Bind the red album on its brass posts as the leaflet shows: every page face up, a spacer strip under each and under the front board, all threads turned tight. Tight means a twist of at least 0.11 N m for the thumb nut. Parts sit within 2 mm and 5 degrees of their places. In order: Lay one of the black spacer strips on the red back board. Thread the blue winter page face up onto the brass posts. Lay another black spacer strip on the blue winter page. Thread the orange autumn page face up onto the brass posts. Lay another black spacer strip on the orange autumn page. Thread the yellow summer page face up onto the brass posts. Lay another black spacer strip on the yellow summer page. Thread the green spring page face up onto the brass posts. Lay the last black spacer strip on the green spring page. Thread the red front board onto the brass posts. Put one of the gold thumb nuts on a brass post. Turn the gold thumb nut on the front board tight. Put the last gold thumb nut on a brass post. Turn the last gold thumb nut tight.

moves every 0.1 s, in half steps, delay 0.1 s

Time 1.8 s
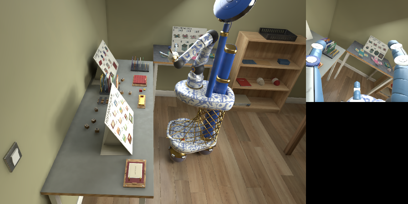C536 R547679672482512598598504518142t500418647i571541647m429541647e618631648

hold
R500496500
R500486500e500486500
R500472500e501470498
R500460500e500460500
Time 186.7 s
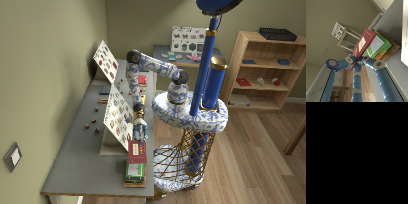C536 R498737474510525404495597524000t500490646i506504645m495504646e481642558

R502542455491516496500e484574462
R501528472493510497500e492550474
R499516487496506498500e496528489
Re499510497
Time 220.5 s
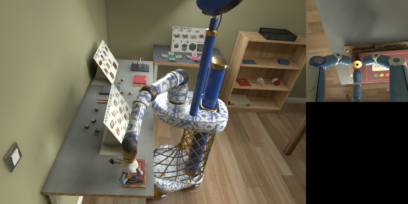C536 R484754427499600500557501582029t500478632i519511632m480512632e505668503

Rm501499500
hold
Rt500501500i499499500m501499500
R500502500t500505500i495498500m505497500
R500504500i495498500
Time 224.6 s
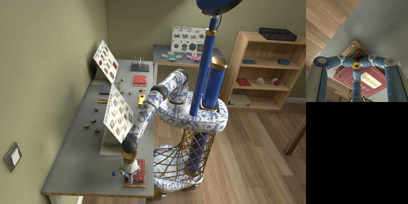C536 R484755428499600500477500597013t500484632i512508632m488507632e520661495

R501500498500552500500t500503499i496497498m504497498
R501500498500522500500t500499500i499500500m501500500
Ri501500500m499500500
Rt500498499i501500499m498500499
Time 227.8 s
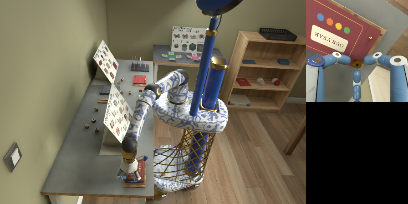C536 R484754427499600500502500400033t500476633i521513633m479512632e511664500

R500500500500394500500
R502500501498394499500
R501500503501396498500
R499498502500394500500
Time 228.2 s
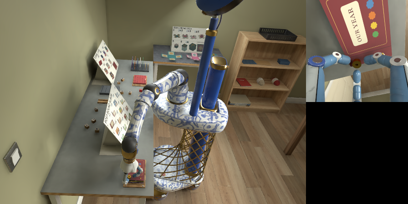C536 R484754427499600500573500432033t500476633i521513633m479512632e509665501

R501500498498394499500
R500498500500394500500
R500500500500396500500
R500500500501394498500e490514507
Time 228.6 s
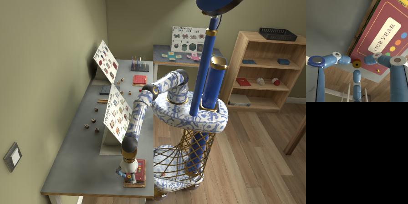C536 R484754427499600500600501506033t500476633i521513633m479512632e507666502

R500500500501394498500
R500498500500396500500t500502500i498499500m502499500
R502498501498408499500t500503499i497498498m503499499
R499500502498424499500t500501500i499499500m501499500
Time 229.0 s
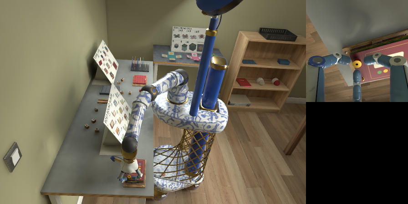C536 R485754427499600500567501574031t500477633i520512633m480512632e506668503

R499500502500456500500t500502499i498498499m502499499
R500500500t500500501i500500501m500500501
R500500500500498500500
hold
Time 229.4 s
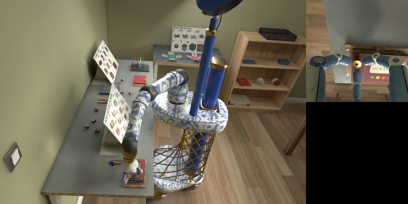C536 R484754427499600500544501590027t500478632i519511632m481511632e505668503

hold
Rt500503500i498498500m502499500
R500502500t500505500i496497500m504497500
R500506500t500505500i496497500m505497500
R500506500t500504500i495498500m505497500
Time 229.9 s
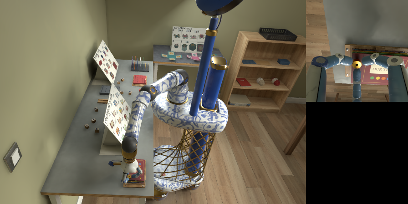C536 R484754427499600499544501590022t500482633i517509633m483510633e505668503

R499504502500502500500t500504500i495498500m505498500
R499502502500504500500t500499500i495498500m501500500
R499502502500512500500t500501498i498499498m503499498
R500502500500536500500t500504496i494497495m507496495
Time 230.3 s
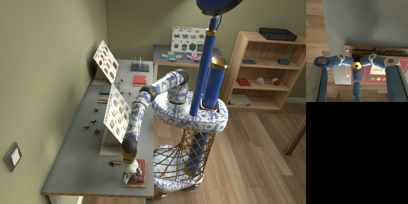C536 R484755428499600499546501589016t500483633i513508633m486508633e505669503

R500502500500564500500t500508495i491495493m511494493
R500500500500588500500i490495493m511493492
R500500500499604502500t500507496m510494493
R500500500501608503500
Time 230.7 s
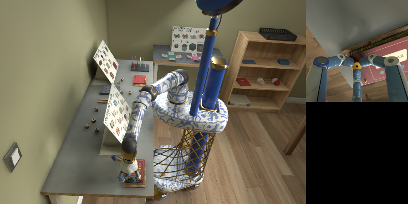C536 R484755428499600499585501553014t500484632i513507632m488507632e506668502

R500498500502610501500m509494494e505502498
R500498500500610500500
R500500500500610500500
R500500500499610502500
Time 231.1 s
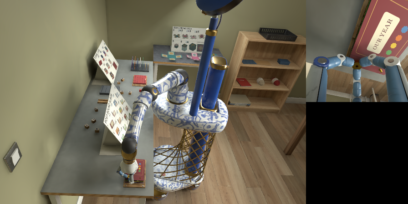C536 R484755428499600500596501472014t500484632i513507632m487507632e507668502

R500498500499610502500
R501498503500610500500
R501500503500610500500
R500500500500608500500
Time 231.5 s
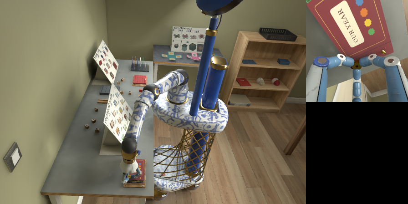C536 R484755428499600500544500410014t500485632i513507632m487507632e509666501

R500498500500608500500
R500498500500610500500
R500500500502608501500
R500500500502610501500
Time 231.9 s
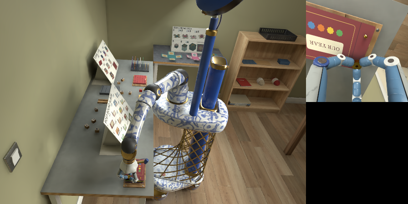C536 R484755428500600500464500407014t500485632i513507632m487507632e511664499

R500500500499610502500
R502498501499608502500
R500498500500610500500
R500500500500608500500
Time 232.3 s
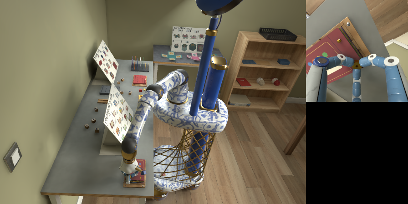C536 R484755428499600500407499464014t500485632i513507632m487507632e513663498

R500500500499610502500
R501498503501610503500
R502498501502608501500
R500500500500608500500
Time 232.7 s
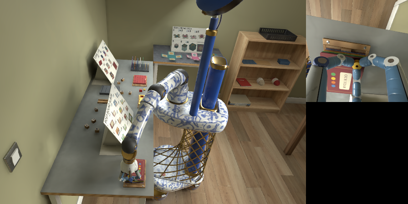C536 R484755428499600500410499544014t500485632i513507632m487507632e516662497

R500500500499610502500
R500498500499610502500e506496496
R500498500500606500500
R499500502500596500500
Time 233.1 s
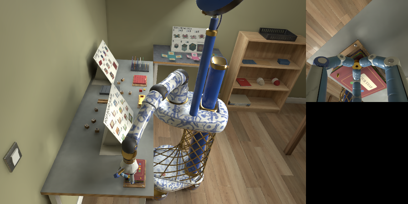C536 R484755428499600499472501596014t500485632i513507632m487507632e518662495

R500500500502578501500t500505497i493496495m507496495
R500498500502546501500t500502499i497498498m503498498
R500498500500518500500t500499500i500501500m499500500
Rt500499500i501501500m499500500
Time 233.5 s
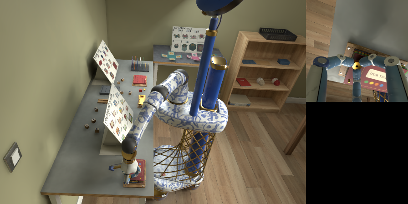C536 R484755428499600500520500598015t500484632i514507632m487507632e520662494

Rt500498500i501501500m499501500
Rt500498500i502501500m498501500
Rt500494500i505503499m495503499
Rt500494500i506504500m494504500
hold
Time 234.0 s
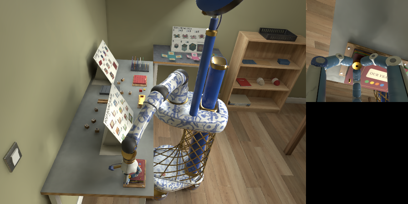C536 R484755428499600499520501598022t500480632i516509632m484509632e520662495

hold
R500500500500496500500
R500496500500490500500
R499494502500478500500
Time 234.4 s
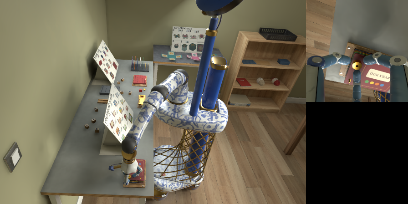C536 R484755428499600500519501598032t500476632i521512632m479512632e520662495

R499494502500456500500
R499496502500440500500
R500498500500432500500
R500500500500424500500
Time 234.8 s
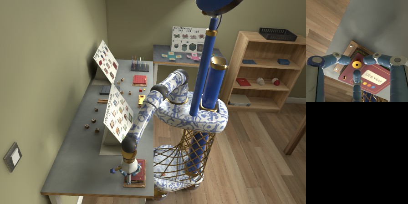C536 R484754428499600500489500599032t500476632i521512632m479512632e519661495

R500500500498410499500
R499498502499400497500
R499498502500396500500
R500500500500396500500
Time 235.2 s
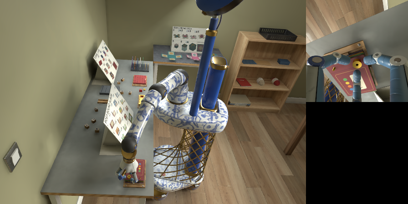C536 R484754428499600499430500571032t500476632i521512632m479512632e517661496

R500500500500396500500
R499500502501398498500
R500498500501396498500
R500498500498396499500
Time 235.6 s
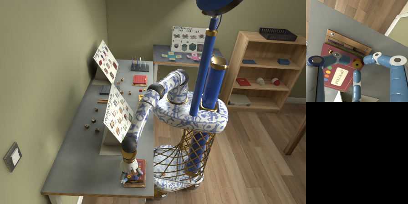C536 R484754428499600500400499500032t500476632i521512632m479512632e515662497

R500500500498398499500
R500500500500396500500
R499500502500396500500
R499500502501396498500
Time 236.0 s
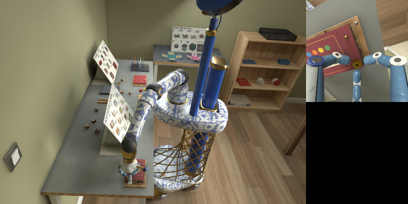C536 R484754428499600499423499436032t500476632i521512632m479512632e513663499

R500498500501396498500
R500500500500394500500
R500498500500394500500e485508509
R500500500500396500500
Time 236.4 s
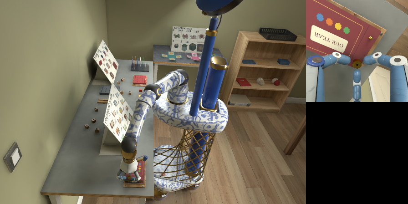C536 R484754428499600500501500400032t500476632i521512632m479512632e511664500

R498500499501396498500
R502500501501396498500
R502498501498396499500
R500500500498396499500
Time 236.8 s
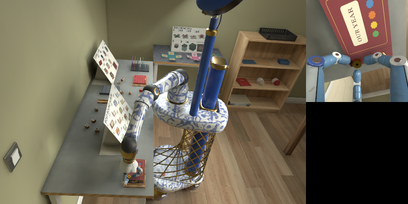C536 R484754428499600500572501431032t500476632i521512632m479512632e508666501

R498500499500398500500
R500500500500396500500
R502498501500396500500
R500498500500396500500
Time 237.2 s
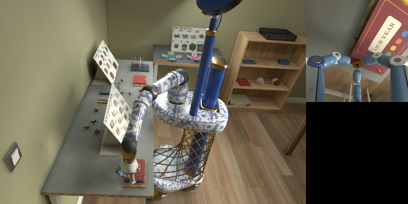C536 R484754427499600500600501502032t500476632i521512632m479512632e507667502

R500500500501396498500
R500500500501400498500t500502500m501500500
R499500502500412500500t500504499i497498498m503498498
R500500500498434499500t500501500i499500500m500499500
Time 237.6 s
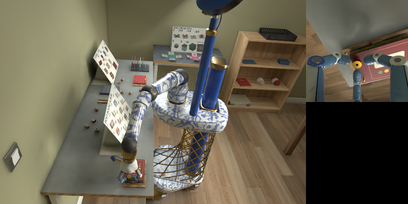C536 R484754427499600500569501572032t500476632i521512632m479512632e506668502

R500500500498468499500t500502499i497498499m503498499
Rt500504499i495497498m505497498
R500498500500500500500t500505498i494497497m506497497
Rt500498502i502501502m498501502
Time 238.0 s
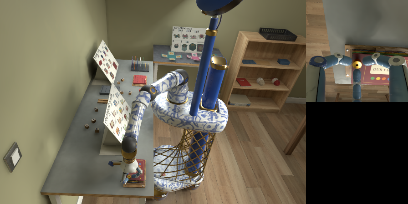C536 R484754427499600499545501589024t500480631i518510631m482510631e505668503

Rt500496502
Rt500502502i499499503m501500503
R500502500m504498501
R502504501t500506500i495498500
